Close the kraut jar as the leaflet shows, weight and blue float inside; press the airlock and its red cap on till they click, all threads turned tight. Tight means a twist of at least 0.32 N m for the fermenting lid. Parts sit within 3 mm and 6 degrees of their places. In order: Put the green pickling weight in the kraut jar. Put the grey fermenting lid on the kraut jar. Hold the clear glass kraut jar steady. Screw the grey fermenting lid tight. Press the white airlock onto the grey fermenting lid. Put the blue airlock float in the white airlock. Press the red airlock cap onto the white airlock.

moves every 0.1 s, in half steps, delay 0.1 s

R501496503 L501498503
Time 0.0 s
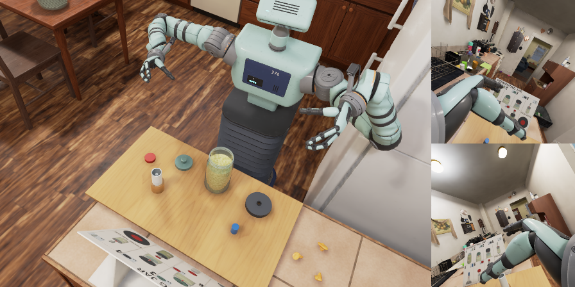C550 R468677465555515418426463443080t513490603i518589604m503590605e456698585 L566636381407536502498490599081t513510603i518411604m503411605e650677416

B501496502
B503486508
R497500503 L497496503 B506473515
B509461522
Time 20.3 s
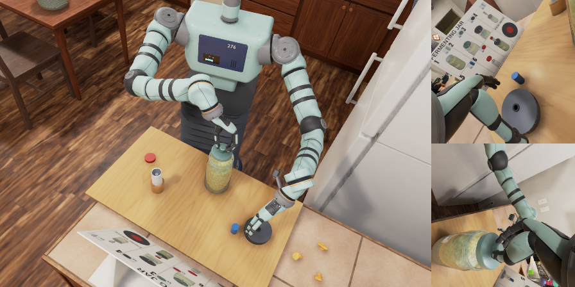C550 R523696410493594468597500476015t512524605i519551606m504553606e448683465 L558736365499600499576502566081t513520598i518401598m503400600e606704446

R498504504502500494500 L499512502
R498516504505500489500t503515496 L499528502
R498528504 L497534503
R498536504 L497534503
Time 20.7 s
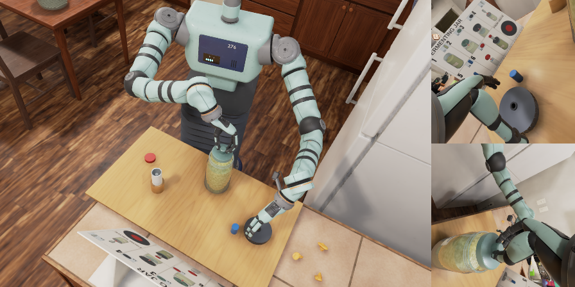C550 R524698410496595470597496476015t512524605i519551606m504553606e448686466 L558739365498600499576502566081t513520598i518401598m503400600e605705446

R498540504 L498532504
R498536504 L500526504
R498528504 L500512504
R500520504 L498500504
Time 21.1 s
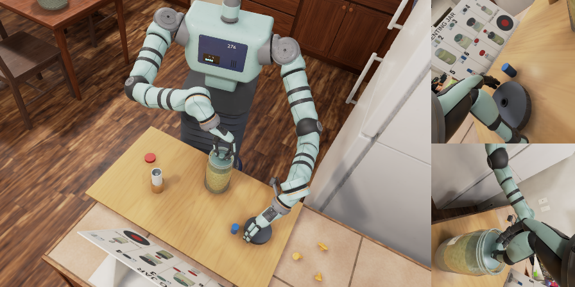C550 R524708410497595470597496476015t513524605i519551606m504552606e447692467 L558747365498600499575502566081t513520598i518401598m503400600e603708447

R498508504
hold
hold
Lt502500501i501503502m500503502
Lt502495503i501506503m500507502
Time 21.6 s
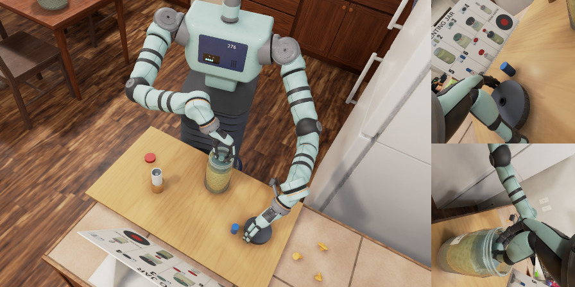C550 R524711410497595470597495476015t513524605i519551606m504552606e447694468 L558748365498600499575502566081t513520598i518401598m503400600e603708447

Ri498488495 Lt503491505m500507502
Lt502494503i500506503m500507502
Lt502490504i500506502m500506502
Lt499491503i500506502m500505502
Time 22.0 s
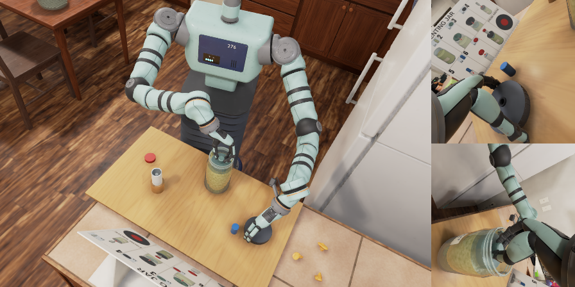C550 R524711410497595470597496476015t513524605i518551606m504552606e447694468 L558748365498600499575502566081t516514602i519406601m503407602e603708447

Lt499491503i499507502m500506502
Lt497488503m500506501
Lt497486503
Lt497485503
Lm500506501
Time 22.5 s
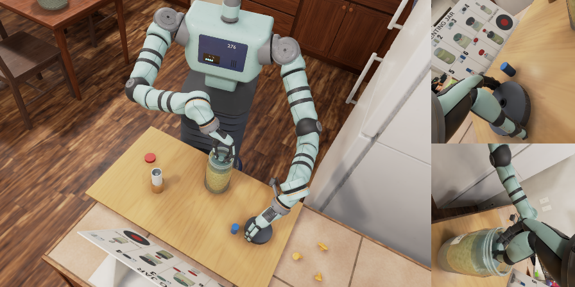C550 R524711410497595470597496476015t513524605i518551606m504552606e447694468 L558748365499600499575502566081t514511603i518410602m503410603e603708447

hold
R499498502t501511497i499491497m500497499 Lm500507501
Rt500504499i500497499m500499500
Rt500499500i500501500m500501500
Rt500499500i500501500m500502500
Rt500498500i500502500m500502500
Rt500498500i500502500m500503500
Rt500495500i500507500m500505500
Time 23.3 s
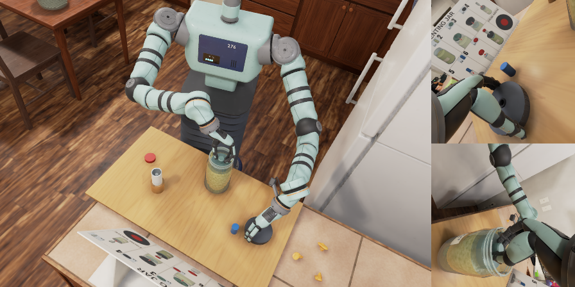C550 R524711410497595470597496476020t513521605i518554606m504554606e448694468 L558748365499600499575502566081t513510603i518409602m503409603e603708447

Rt500497500i500505500
Rt500499500
R498498504m500503500
R498494504t500501500 L499494502
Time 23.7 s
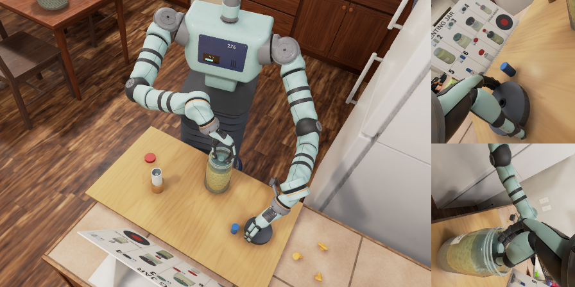C550 R524711410497595470597495476026t513519605i518559606m504557605e447694468 L558748365499600499575502566081t513510603i518409602m502409603e603708447

R499476502 L498478504498498499500
R502454505498500499500m500502500 L498460506498494499500
R503442523488500502500m500501500 L494446508500482500500
R507442542478500506500m500499500 L490436513500472500500
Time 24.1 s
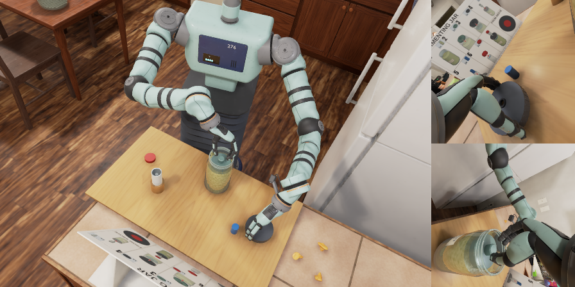C550 R524704411497595468597495476027t513519605i518559606m504560605e447691467 L558742365499600499573502569081t513510603i518409602m502409603e605707447

R510460558472500510500e488496502 L489430517500468500500e510490498
R514480571468500510500 L489428517500466500500
R514498571466500510500 L489430515500464500500
R514510566465500511500 L488430512500464500500
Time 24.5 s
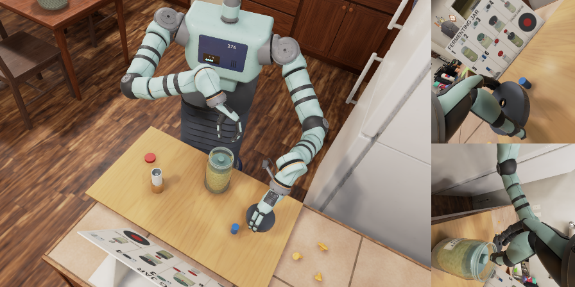C550 R527697423491584447597496477026t513519605i518559606m504559605e444690467 L555727368500600498553502585081t513510603i518409602m502409603e608705447

R511526552465502511500 L488432514500466500500
R506542533468502510500 L488430514500466500500
R501558513468500510500 L488430514500464500500
R497568501465500511500 L487432516500464500500
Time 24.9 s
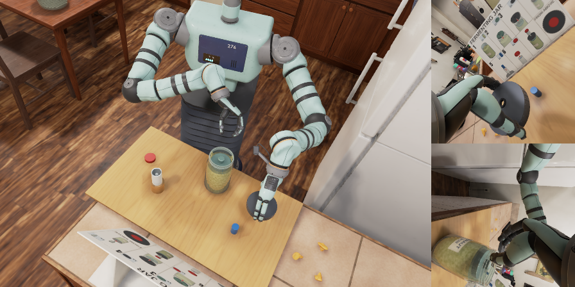C550 R529705432484566427597498477026t513519605i518559606m504558605e444696470 L553713371500600498528502596081t513510603i518409602m502409603e608699444

R497570497465500511500 L483438521500466500500
R497566497468500509500 L479446526502466501500
R496550498477500508500 L474456532502466501500
R498532499484500507500 L471466538500464500500
